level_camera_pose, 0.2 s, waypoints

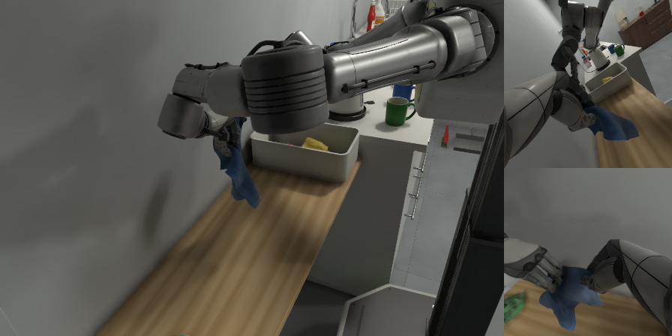R -55 445 959, -28 76 -58, -90 0 43, 0, tips 18 47 133, 18 63 136, 6 57 134, -11 55 131. L -86 487 857, 12 95 29, -36 31 -88, 12, tips 16 -36 134, 25 -64 135, 6 -64 135, -11 -66 131. Camera 818, -3 54 84, 100 6 0
R486611490472576442410500543000t500500500i500500500m500500500r500500500 L479622464512595529464531412012t500500500i500500500m500500500r500500500

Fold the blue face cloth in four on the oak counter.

R486611490472577442410500543000t503529485i503477491m500493497 L478621463512595528466531411028t499508500i500491500m500492500r500492500
